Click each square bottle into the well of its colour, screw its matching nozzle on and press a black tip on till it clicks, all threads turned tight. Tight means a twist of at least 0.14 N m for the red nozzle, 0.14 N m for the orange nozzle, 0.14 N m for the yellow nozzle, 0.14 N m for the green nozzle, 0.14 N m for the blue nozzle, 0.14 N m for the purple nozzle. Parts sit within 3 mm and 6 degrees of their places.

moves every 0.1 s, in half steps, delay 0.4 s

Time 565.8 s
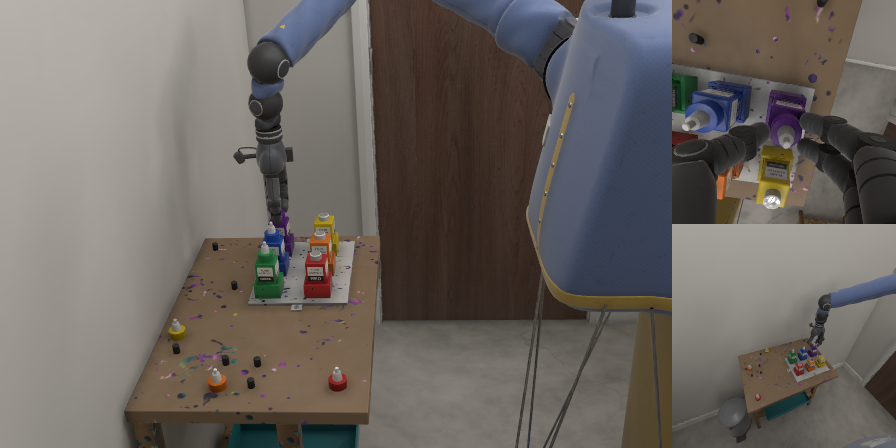C527 R449706670500600500497500600030t500474677i515527678m485526678e521568733

Ri500491498m500491498
R501498497500508500500e501518508
R501502497500532500500e501532515
R502504499500558500500m500491497
R500506500500580500500
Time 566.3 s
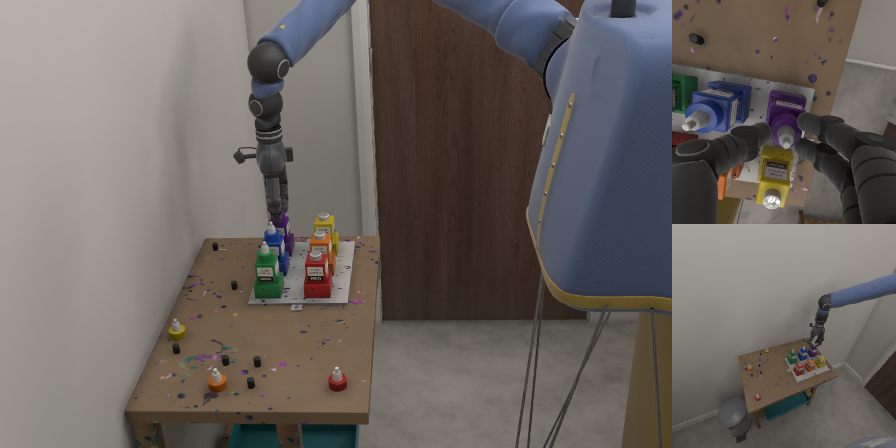C527 R449706670500600500497500600024t500476676i515523677m485522678e521568733

R500508500500592500500e497528509
R500508500500596500500e496526506
R500506500502598499500e499524509
R500506500502598499500
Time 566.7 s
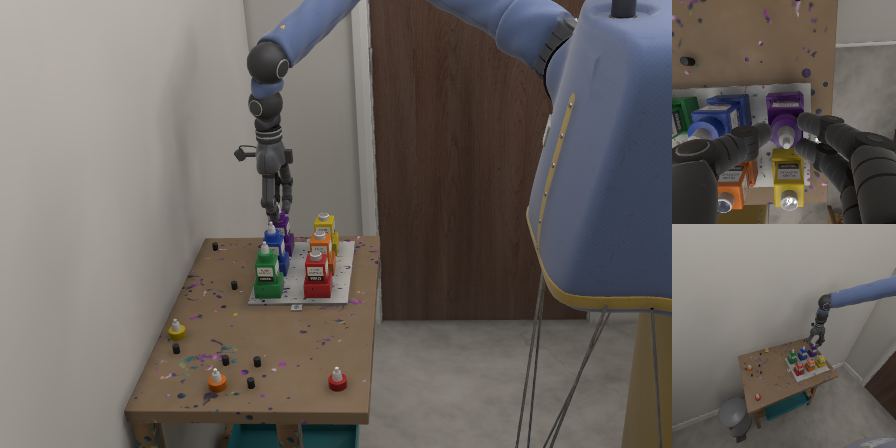C527 R449706670500600500534500594024t500476676i515523677m485522677e522573736

R501506502500598500500
R503506501500598500500e501526510
R503506501500598500500
R503506501500598500500
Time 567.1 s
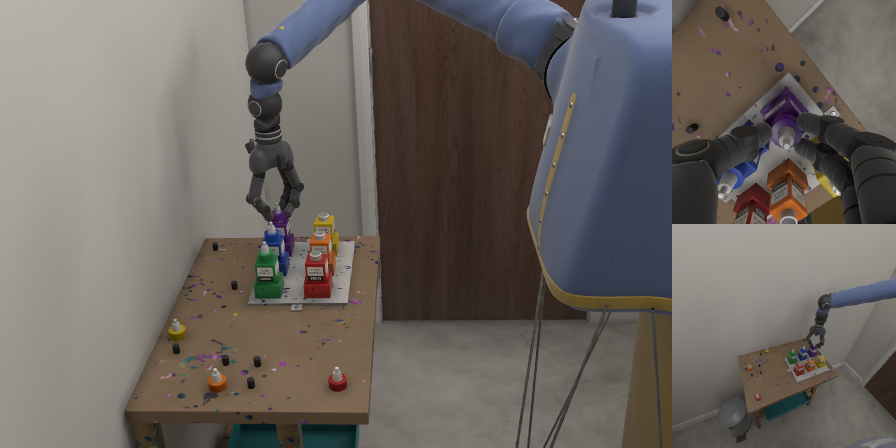C527 R448707670500600500587500550024t500476676i515523677m485523677e522577737

R503506501500598500500e501526508
R503506501502596499500
R504506501502598499500e500520506
R504506501500598500500
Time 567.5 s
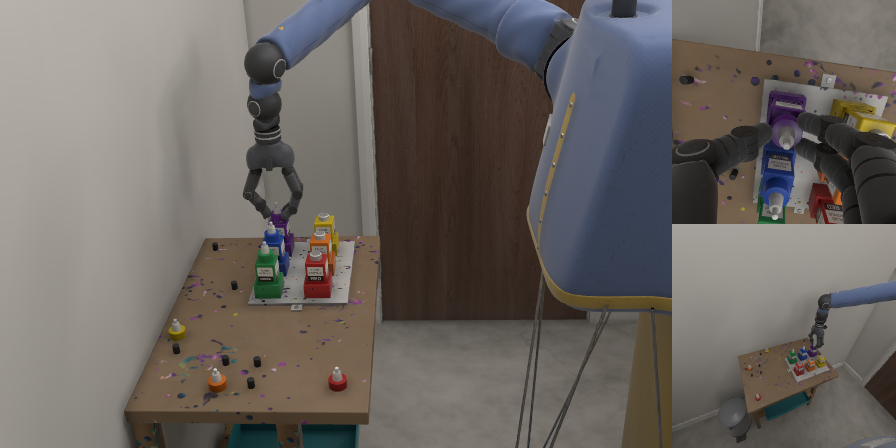C527 R448707671500600500598500482024t500476676i515523677m485523677e522582739

R504506501500598500500e502522508
R504506501500598500500
R504506501502598499500
R506506500502598499500e499520504
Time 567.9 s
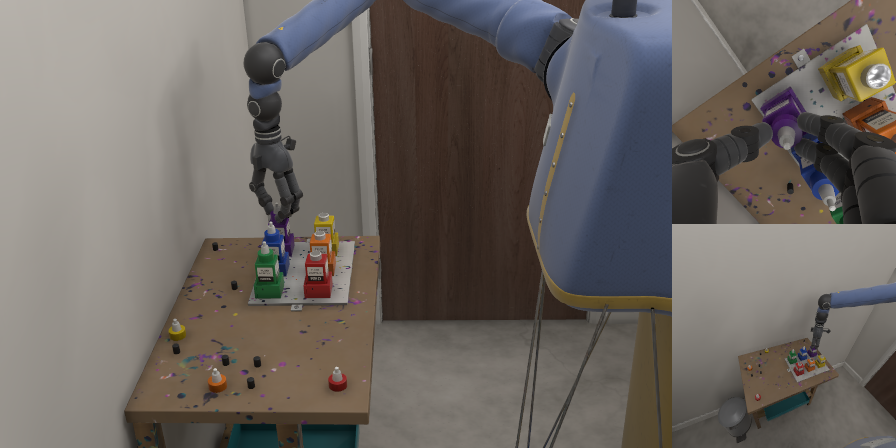C527 R449707671500600500563500422024t500476676i515523677m485523677e523585741

R506506498500596500500
R506506498500596500500
R506506498500598500500e499520503
R504506499502598499500
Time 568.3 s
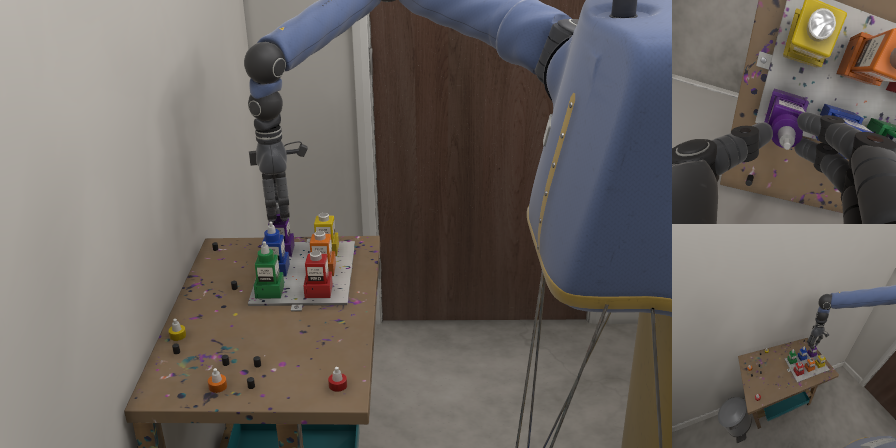C527 R449707672500600500498500400024t500476676i515523677m485523677e523588742

R503506497500598500500
R503506497500598500500e502520506
R503506497499596498500e497502499
R503506497499590498500e494474489
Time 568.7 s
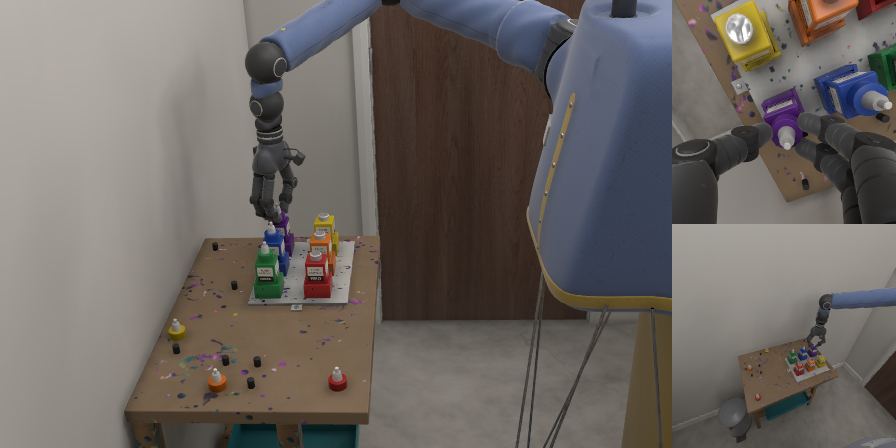C527 R449707671500600500434500425024t500476676i515523678m485523677e524591743

R503506497500576500500e498476492
R503504497502544499500
hold
hold
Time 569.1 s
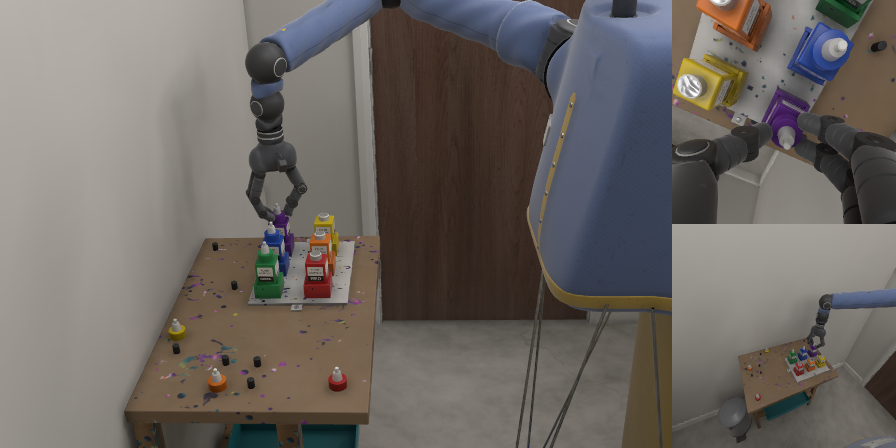C527 R450707671500600499401500484024t500476676i515523677m485522677e524590743

hold
R504502499t500507498i500494499m500494499
R502500499t500502500i500499500m500499500
R502498499500490500500t500499500i500501500m500501500
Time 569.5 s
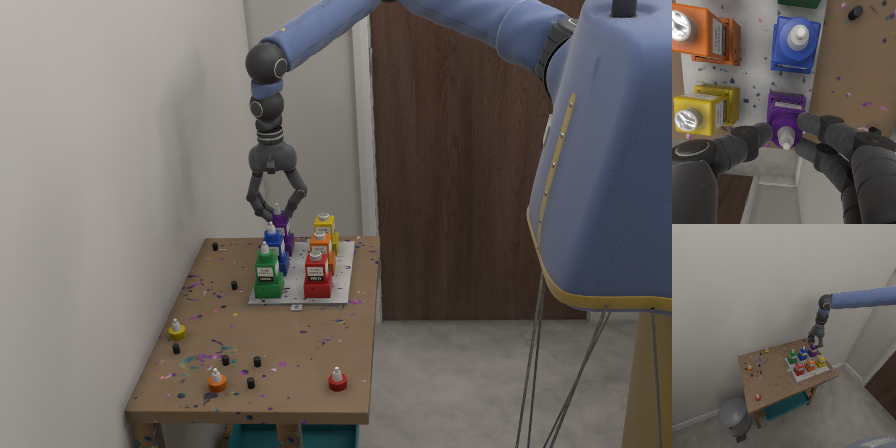C527 R450707671500600500400500503024t500476676i515523677m485523677e523589742

R502496499500476500500t500498500i500502500m500502500
R504496499500462500500t500498500i500503500m500503500
R501496497500448500500e499492498
R501496497500428500500
R502496499500412500500e498486494
R502496499500404500500t500499500i500501500m500501500
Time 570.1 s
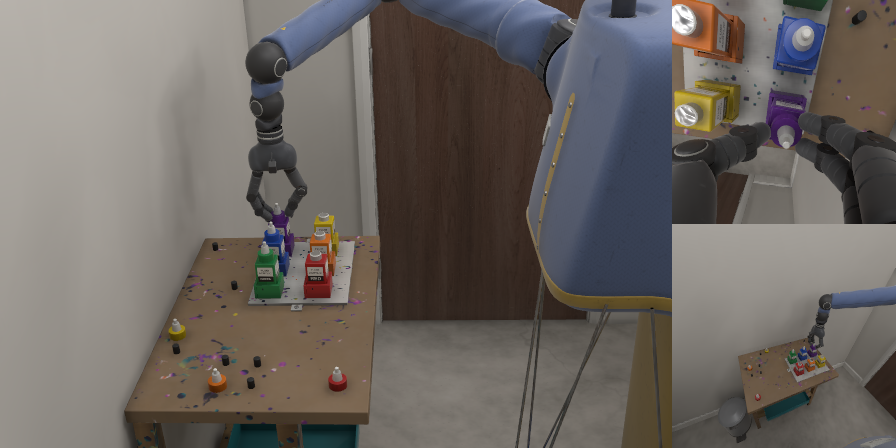C527 R450707671500600500400500492029t500474676i515525678m485524678e524588742

R500496500500400500500t500498500m500502500
R499496498500400500500i500501500e496486493
R499498498501402502500i500501500
R499496498501402502500t500499500e494484489
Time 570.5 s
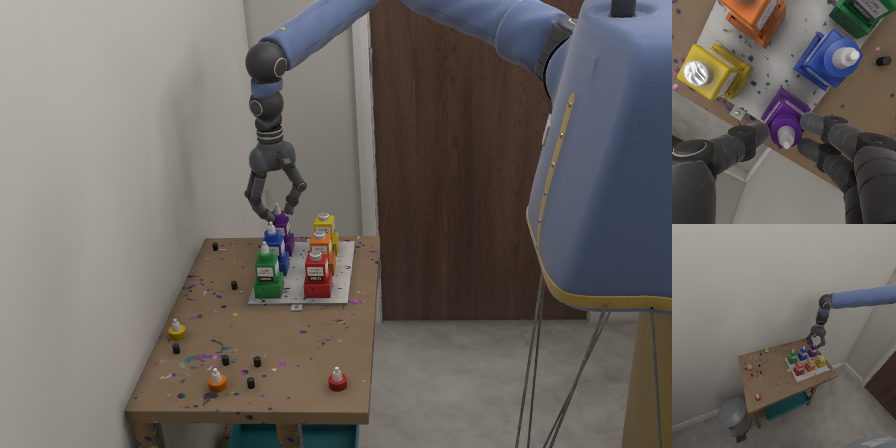C527 R450707671500600499415500448031t500473676i515527678m485526678e524586742

R501498497500400500500
R499496498500400500500e494484489
R499498498500400500500
R499496498501402502500e498484492
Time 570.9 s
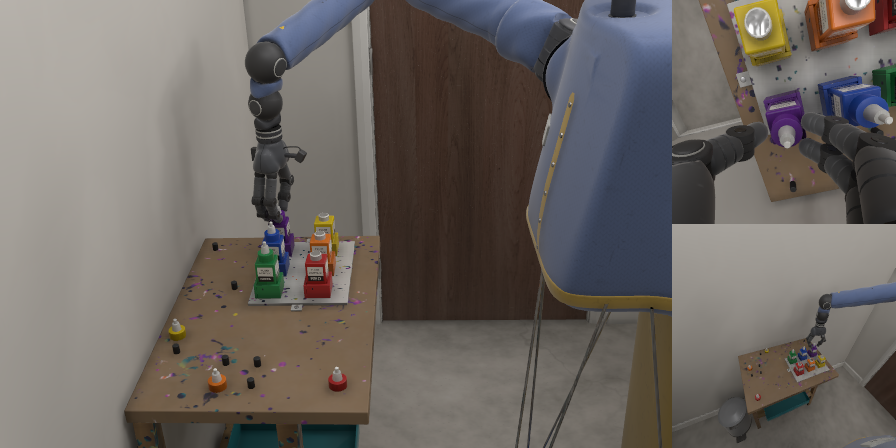C527 R449707671500600500479500402034t500471676i515528678m485528678e523581740

R501498497501402502500
R501496496500400500500e494482489
R501498496500400500500
R501496496500402500500e494484487
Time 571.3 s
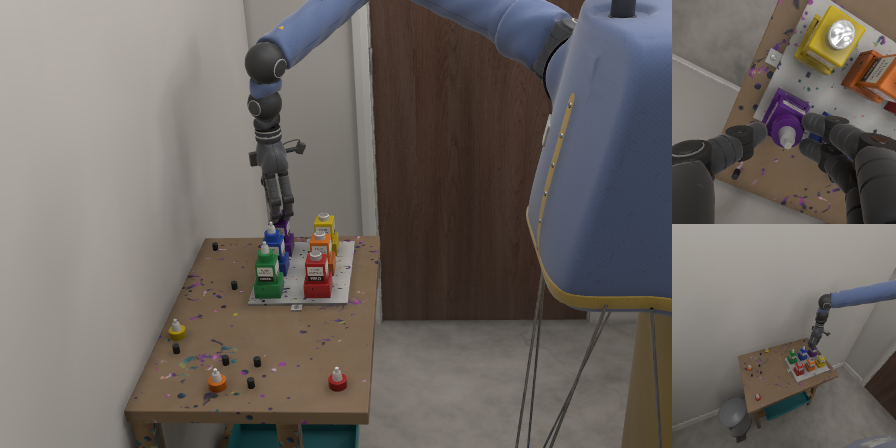C527 R449707671501600500550499413035t500471676i515528678m485528678e522577738

R503496497500402500500
R503496495501400502500e496480487
R503498495501400502500
R503496495500402500500
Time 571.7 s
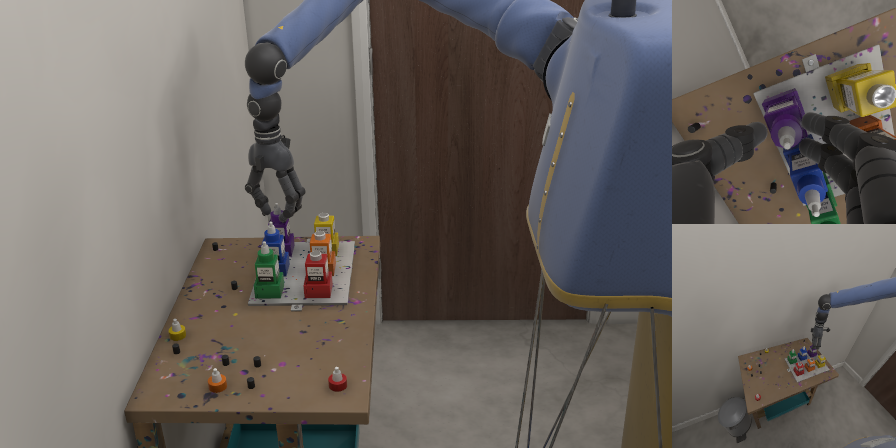C527 R448707671500600500595500468035t500471676i515528678m485528678e521573735

R505498496500402500500e496482489
R503496497500400500500
R503496497500400500500
R505496496500402500500
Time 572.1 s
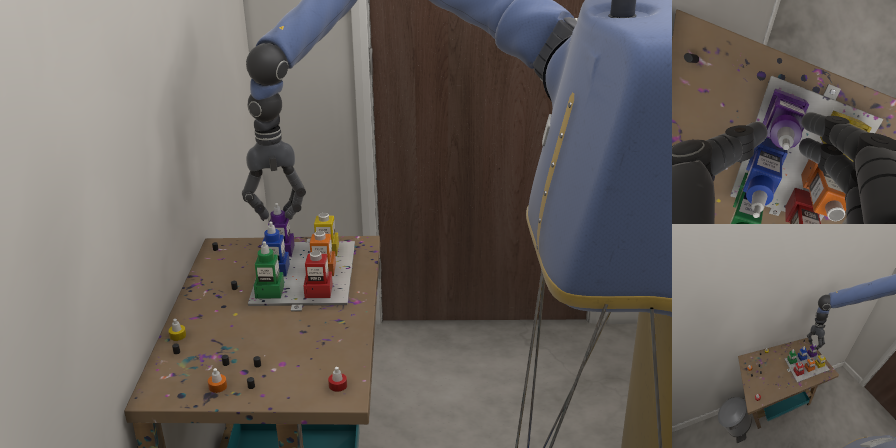C527 R448707671500600500592500539035t500471676i515528678m485528678e521569733

R505498496500408500500e504518511
R503496497500418500500e507556534
R504498499500448500500e506556532
R502498499500480500500
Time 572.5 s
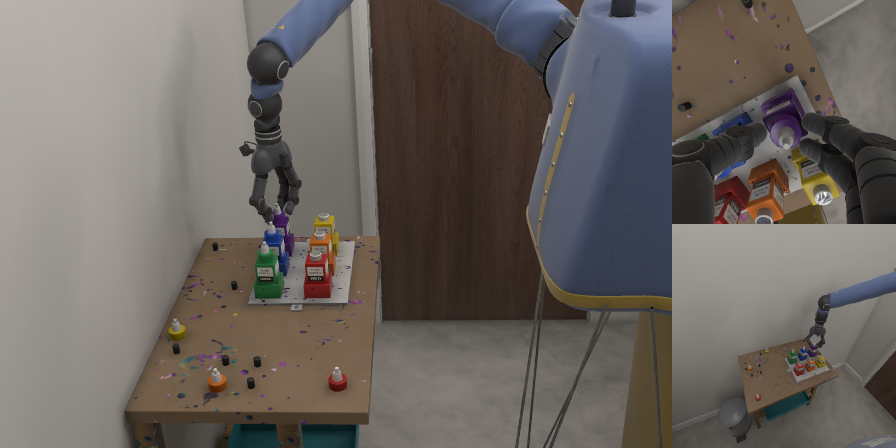C527 R448707670500600500551500586035t500471676i515528678m485528678e521565731

hold
R501496496500500500500
hold
Rt500503500i500497500m500497500
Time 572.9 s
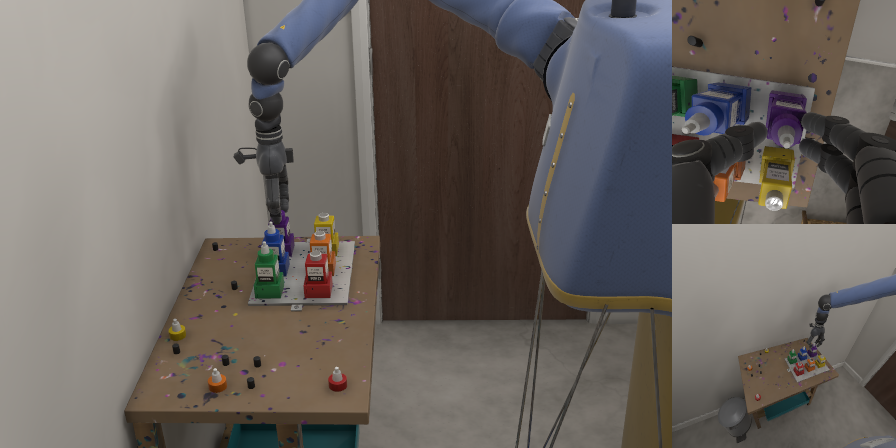C527 R449707671500600500496500600035t500471676i515528678m485528678e522572735

Rt500504500i500495500m500496500
Rt500504500
Rt500504500i500495500m500496500
Rt500499500i500495500m500496500
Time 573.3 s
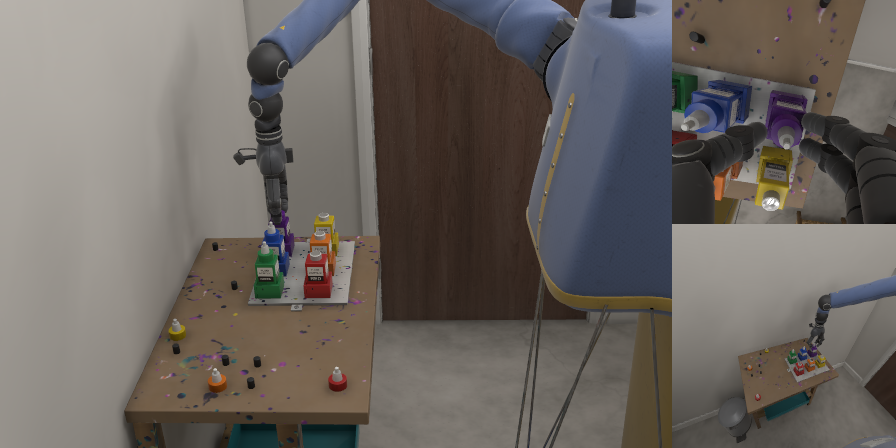C527 R449707670500600500495500600035t500471676i515528678m485528678e522572735

Rt500501500i500499500m500501500
Rt500506498i500496498m500497499
R503496497t500513496i500492497m500492498
R503496497500502500500t500517494i500487496m500488496
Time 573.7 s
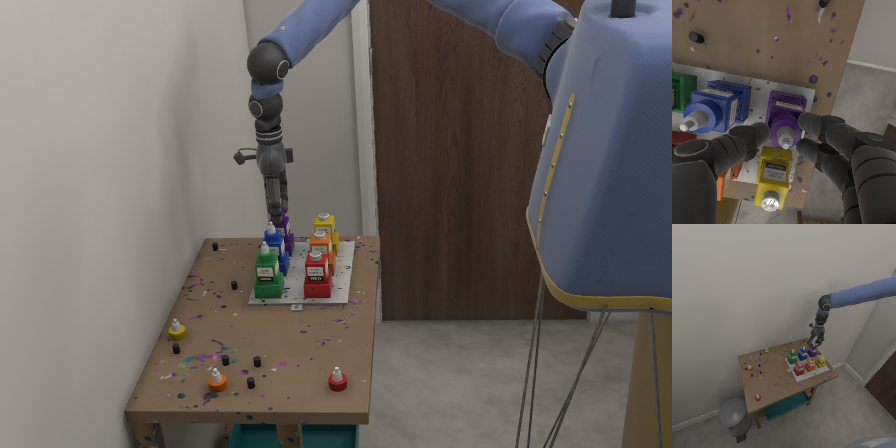C527 R449707670500600500496500600028t500474677i515524678m485524678e522572735

R501500497500524500500e501538516
R501502497500550500500t500516494i500486495m500488496
R502506499500576500500
R500506500500592500500
R500506500502598499500i500487496
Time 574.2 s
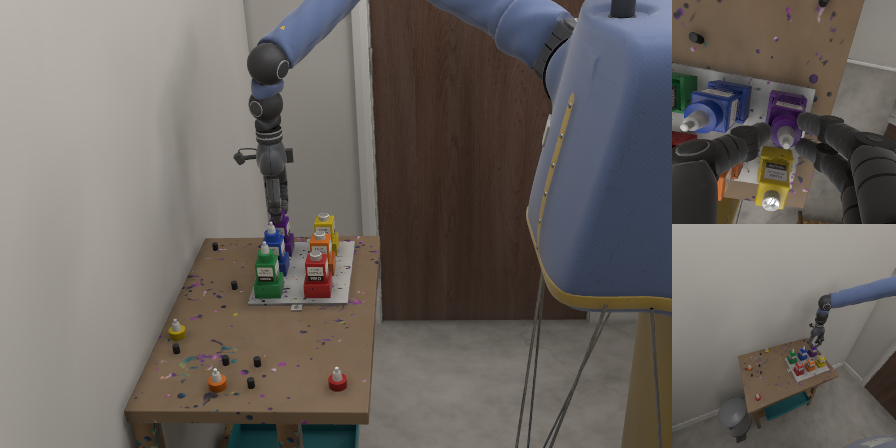C527 R449707670500600500502500600024t500476676i515523678m485523678e522574736

R502506499502600499500
R500506500500600500500e501524508
R501506502500600500500
R503506501500598500500e498508501
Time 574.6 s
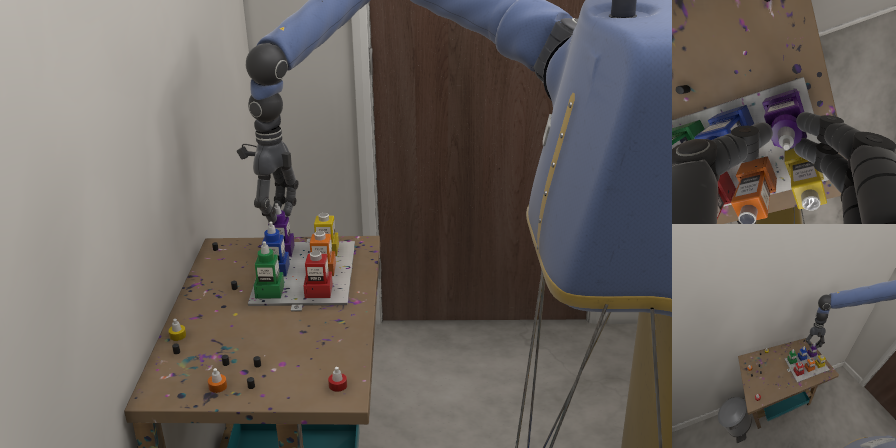C527 R449707670500600500552500586024t500476676i515522677m485523677e522579738

R503506501500594500500
R503506501500594500500e502514506
R503506501500596500500
R503504501502598499500
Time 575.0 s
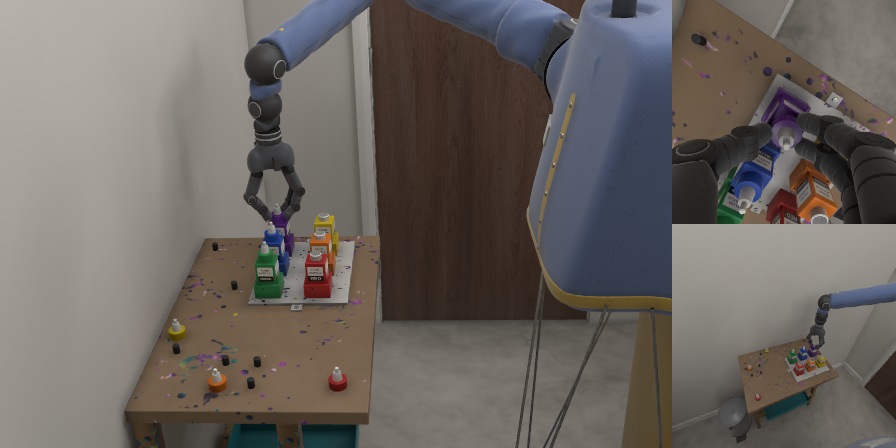C527 R448707671500600500598500522024t500476676i515522678m485523677e522583739

R503506501502600499500e501524508
R504506501500600500500
R504504501500600500500e502522508
R504506501500600500500
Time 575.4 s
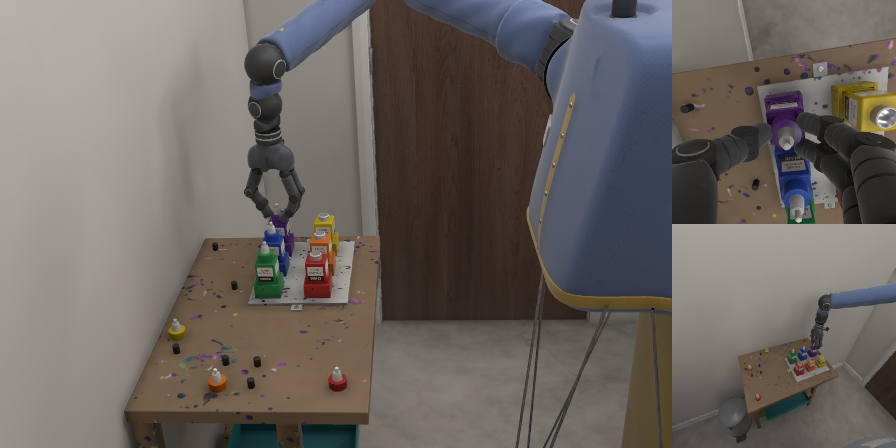C527 R448707671500600500589500455024t500476676i515522678m485523677e522586741

R504506499500600500500e502520506
R504504499500600500500
R504504499500602500500
R504506499500600500500e502518506
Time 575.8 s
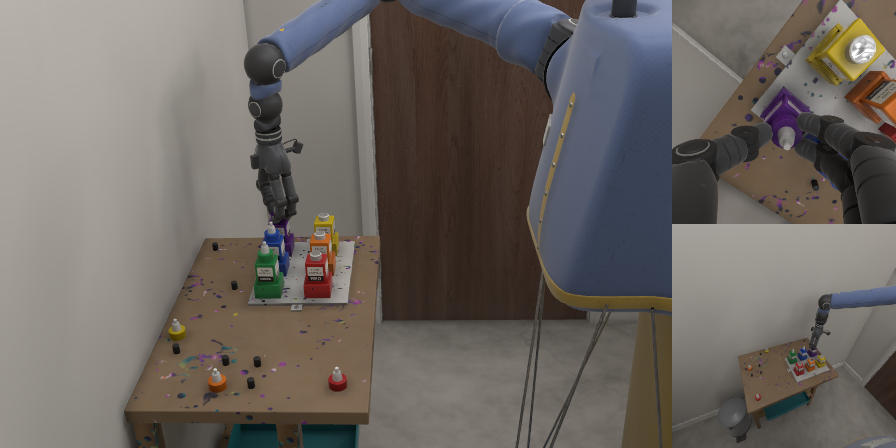C527 R449708671500600500537500407024t500476676i515523678m485523677e523589742

R504506499500592500500e499486496
R504504499499582498500e497470490
R504504499499568498500
R504506499500556500500e500502500
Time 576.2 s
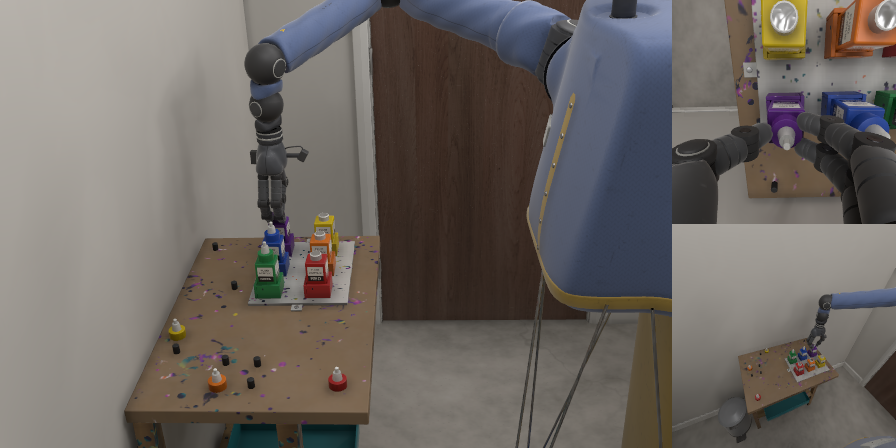C527 R449708671500600500466500406024t500476676i515523678m485523677e524592743

R504504499500546500500
R504504499502540499500
R504506499502534499500
R502504499500530500500
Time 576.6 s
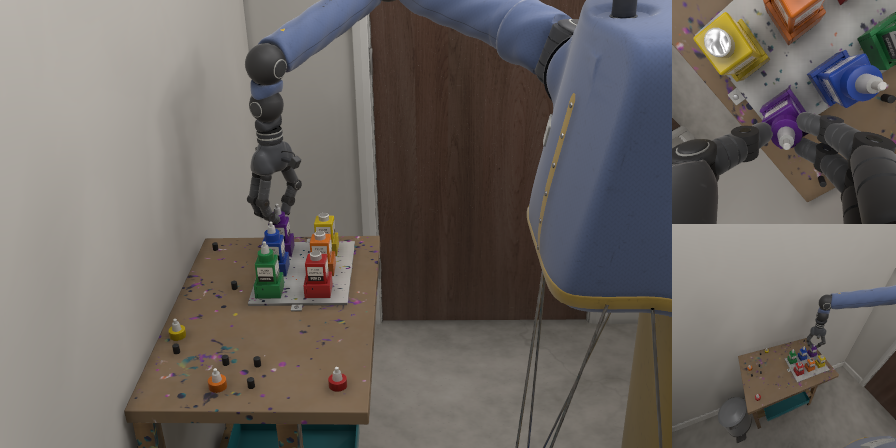C527 R449708671500600499428500431024t500476676i515522678m485523677e523588742

R502504499500528500500
R504504499500528500500
R502504499500522500500
R502504499500516500500
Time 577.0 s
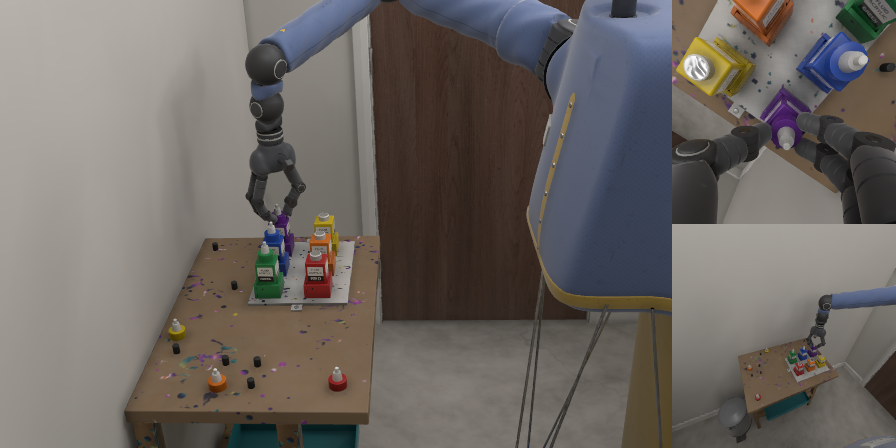C527 R449708671500600500411500455023t500476676i515522678m485523677e523589742

R502504499500512500500
R502504499500510500500
R502504499502508499500
R502504499502508499500
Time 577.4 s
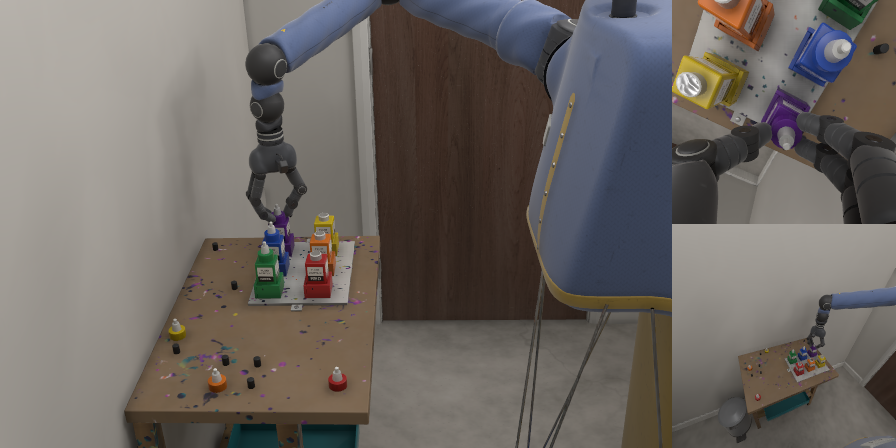C527 R450708671500600499406500467023t500476676i515522677m485523677e524590743

hold
R502504499500504500500
R501498497500500500500
hold
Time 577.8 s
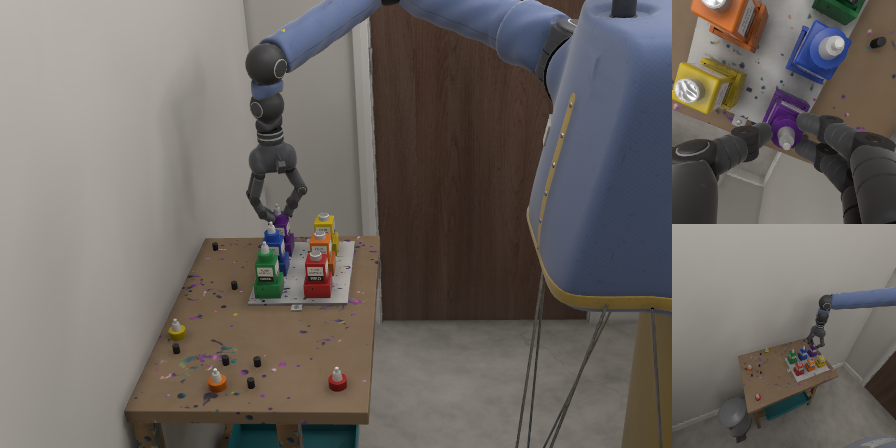C527 R450708671500600500404500473023t500476676i515522677m485523677e523590743

hold
R502498499
hold
Rt500511496i500491497m500491497
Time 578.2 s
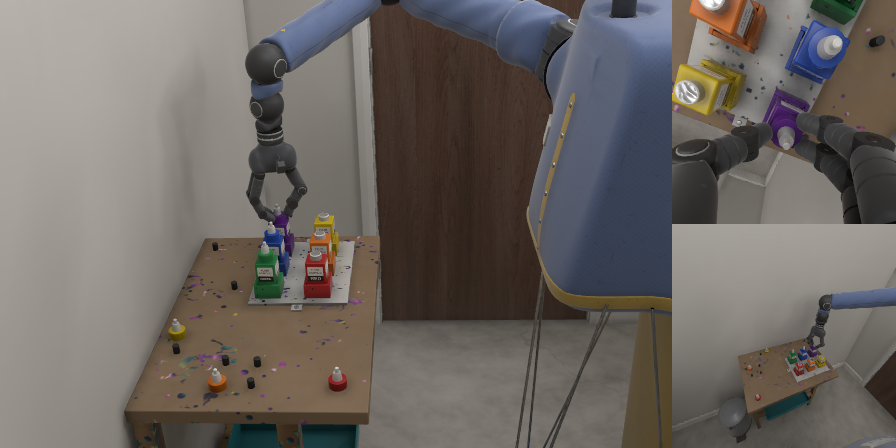C527 R450708671500600499404500473023t500476676i515522677m485523677e524590743

Rt500504499i500497499m500497499e499496498
R501500497t500499500i500501500m500501500e499488496
Rt500498500i500502500m500502500e499486496
R502496499t500497500i500503500m500503500e498484494
R502482499t500496500i500505500m500504500e501482496
R501466496t500487500i500515500m500513500
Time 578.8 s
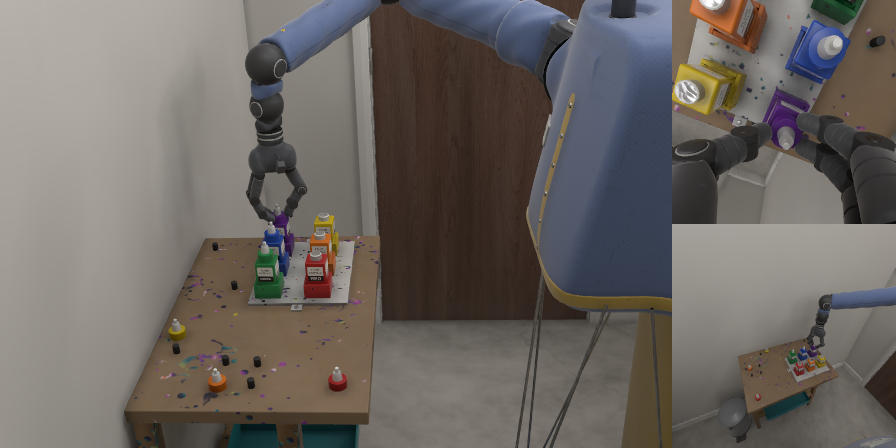C527 R450708671500600499404500473025t500476676i515522678m485523677e524590742

R500450487500496500500t500487500i500516500m500513500
R500440473500490500500i500511500
R493446441500478500500
R487460414502466499500e452470448
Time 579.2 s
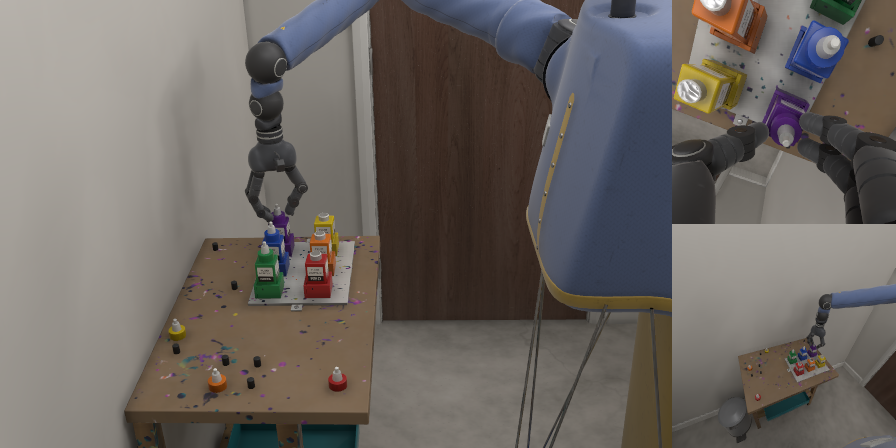C527 R449705671500600499404500474037t500469676i515529678m485529678e524584741

R481474397502458499500e438472432
R482482392500456500500e440478431
R484490394500456500500e442488433
R485494396500456500500e444488430
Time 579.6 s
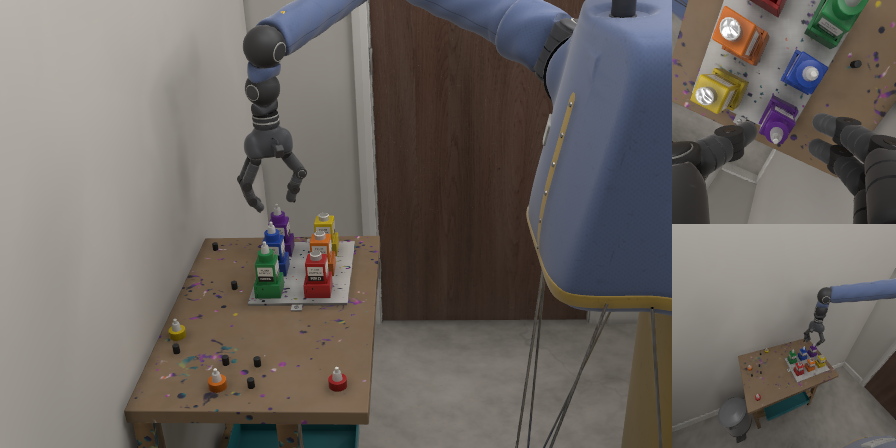C527 R448694660500600500409500459057t500459676i515539678m485539678e519578735

R484496394498456501500e444492426
R482494392498456501500e446492423
R482498392500458500500e447496421
R482502394501458502500e450496417
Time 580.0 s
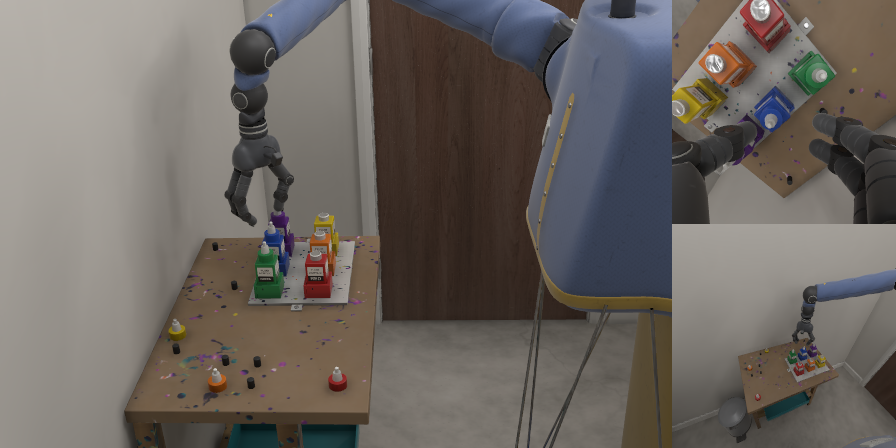C527 R444692641501600500424501435057t500459676i515539678m485539678e509574723

R485514396499458503500e453506419
R486524397498458501500e452514419
R486530399498458501500e453520414
R484530398498458501500e458514411
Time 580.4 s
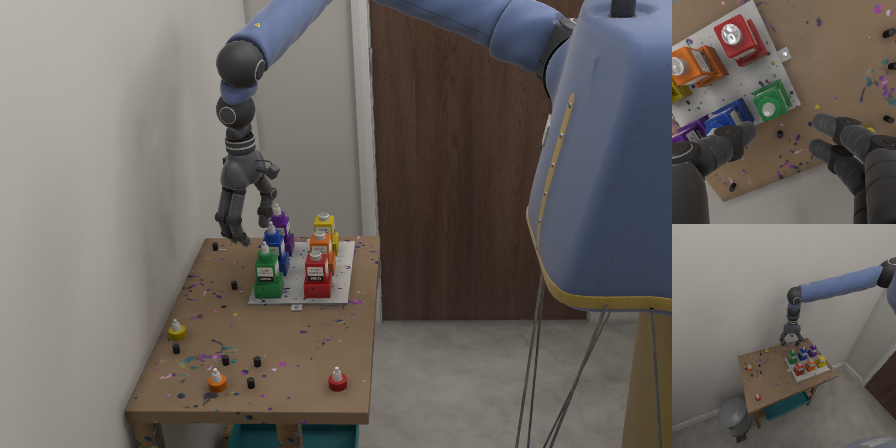C527 R439693616500600501451501413057t500459676i515539678m485539678e494571701

R484532400499460503500
R484530398499460503500
R484530398501458502500
R484530398501458502500e467534406
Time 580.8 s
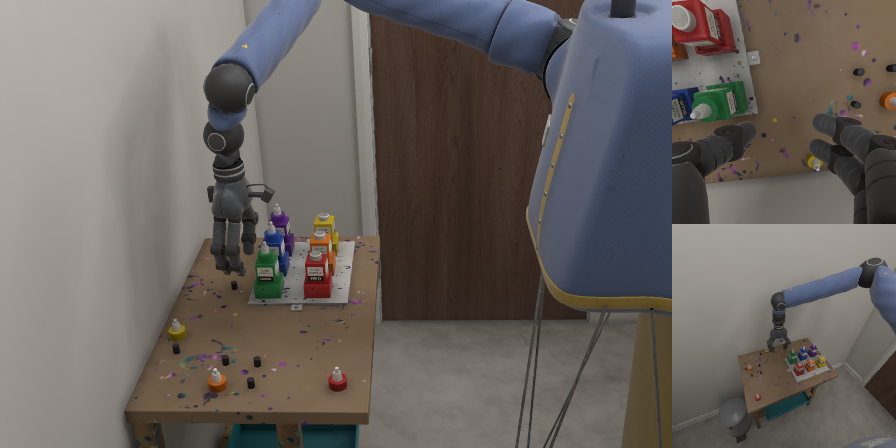C527 R435699594501600500480500402057t500459676i515539678m485539678e485573682

R484532398498460501500
R484532400498460501500
R485534402499458503500
R486534406499460503500e487522401
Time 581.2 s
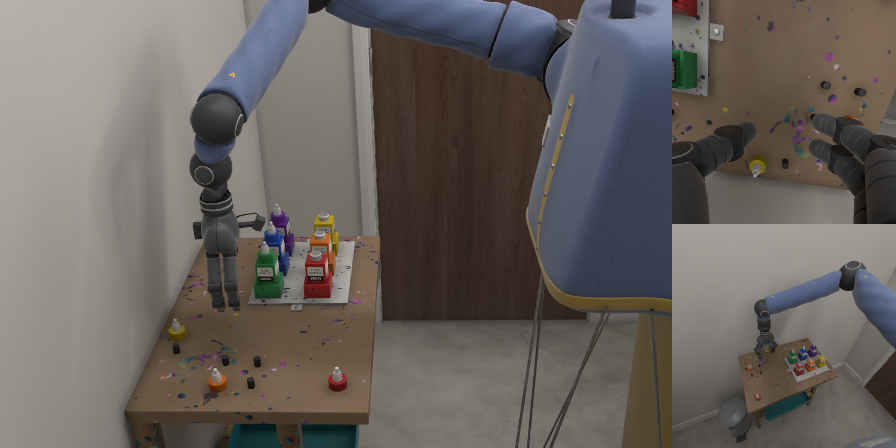C527 R431706573500600501511501401057t500459676i515539678m485539678e478578662

R489532428499472503500
R495530453499484503500
R498526482499492503500
R500518494
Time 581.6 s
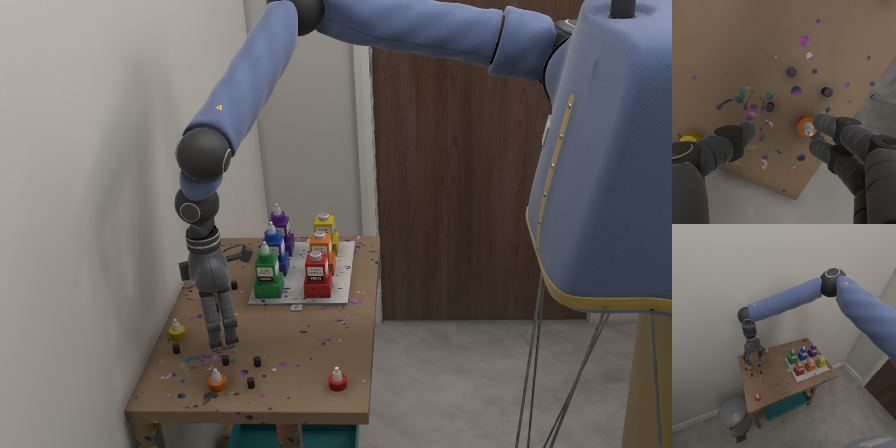C527 R427713553501600500540500408057t500459676i515539678m485539678e474583641

R501508497
R503502497500500500500
hold
hold
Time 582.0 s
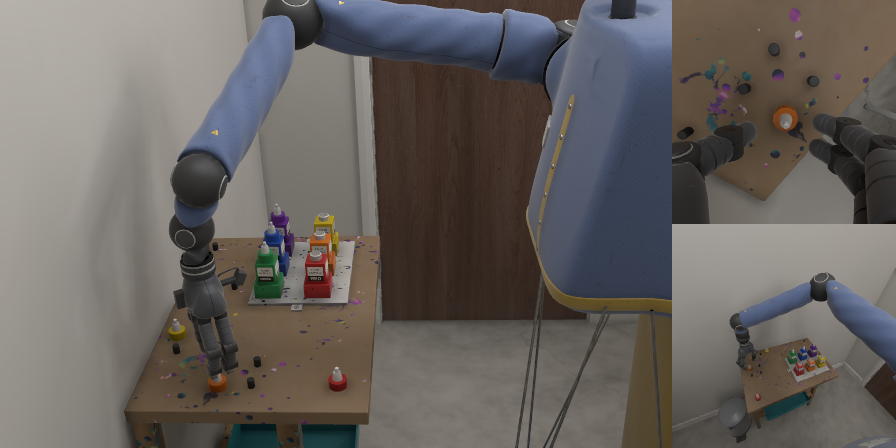C527 R426719547500600500547500412057t500459676i515539678m485539678e473586635

R501520497t500507500i500492500m500492500
R502542499502498499500t500511500i500488500m500489500
R502550499t500511500i500488500m500489500
R499536498t500511500i500488500m500489500
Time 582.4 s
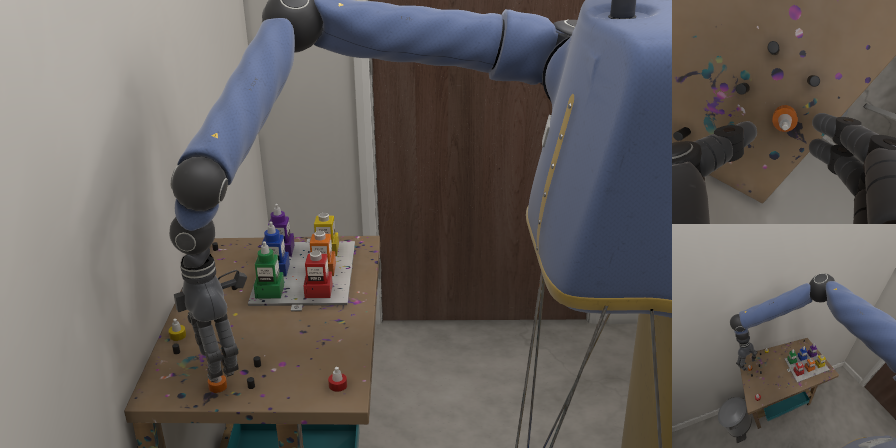C527 R426720547500600500547500412057t500459676i515539678m485539678e473587634

R502522499t500510500i500490500m500489500
R504512499t500503500i500497500m500498500e499510496
Rt500508497i500494498m500494498e500502494
Rt500514495i500489496m500491497
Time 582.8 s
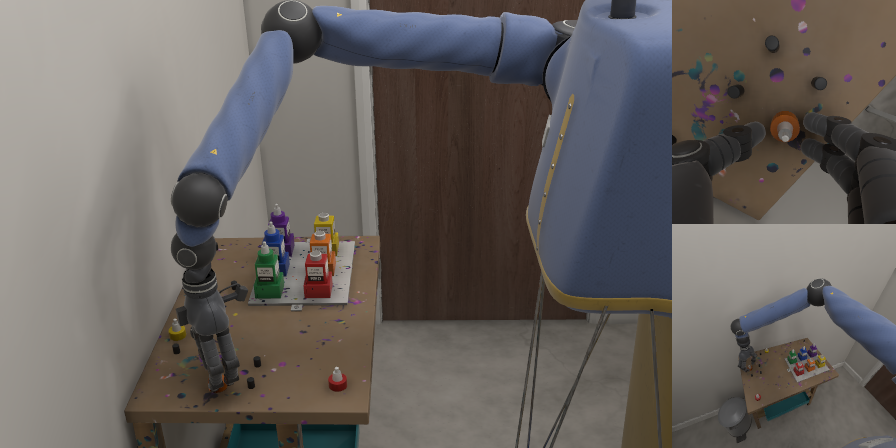C527 R426728547500600500548500412036t500470676i515528678m485529678e472592633

Rt500515495m500489497
Ri500488496m500489497
Rt500514495
hold
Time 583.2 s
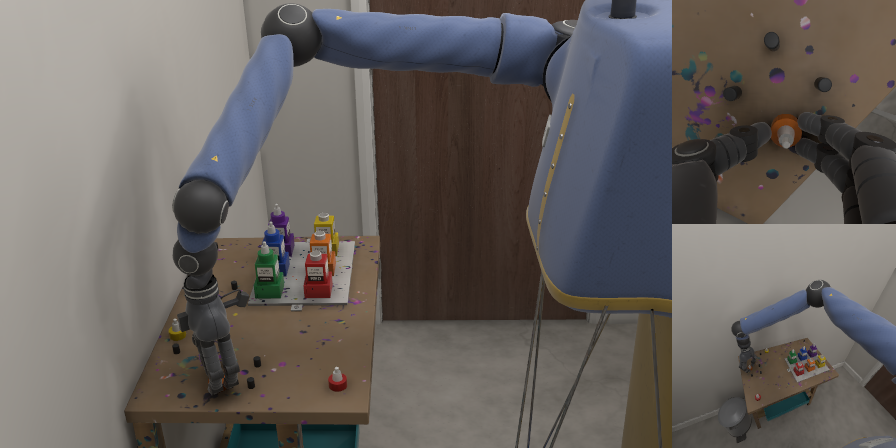C527 R426730547500600500548500412025t500476676i515523678m485523677e472593632

hold
R503486501500496500500
R507474508500490500500
R515464527500476500500
R526462546500458500500
R536462570500438500500
R546466588500424500500e521430571
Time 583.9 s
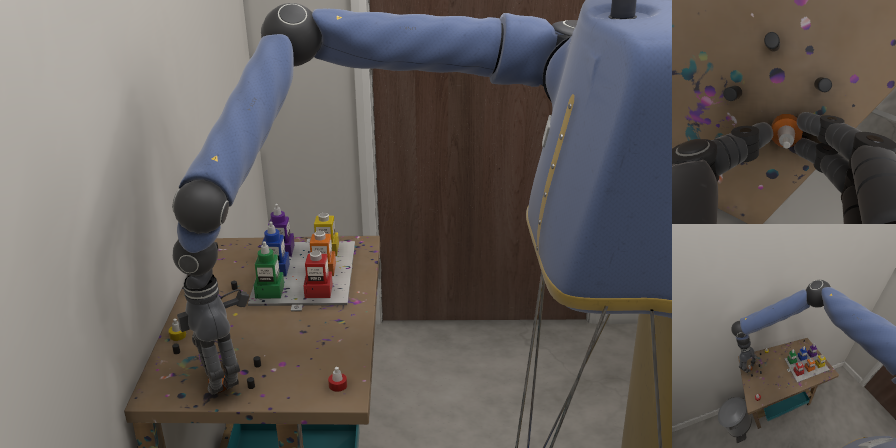C527 R426730547500600500549500413023t500477675i515523677m485523677e472593632

R549468593499416498500
R549466593499414498500
R549468593501414497500e529446577
R547468594502416499500e529466589
